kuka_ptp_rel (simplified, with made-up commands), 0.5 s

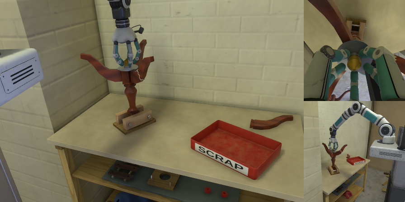R joints 15 52 78 0 50 166, 677 -167 321, 0 0 -100, -100 2 0, 41, tips 0 -28 147, 27 -9 147, 17 23 147, -17 23 147, -27 -9 147. Torso joints 889. Base. Camera -367 -483 626, 89 19 -42, 17 -98 -8

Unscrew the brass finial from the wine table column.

PTP_REL {A1 -0.02, A2 0.06, A3 -0.11, A4 -0.03, A5 0.10, A6 -0.48}
GRIP(12.7)
SET_thumb({thumb_x 0.0, thumb_y 7.8, thumb_z 0.0})
SET_index({index_x -6.7, index_y 2.1, index_z 0.2})
SET_middle({middle_x -3.9, middle_y -5.5, middle_z 0.2})
SET_ring({ring_x 3.9, ring_y -5.5, ring_z 0.2})
SET_little({little_x 7.0, little_y 3.2, little_z 0.2})
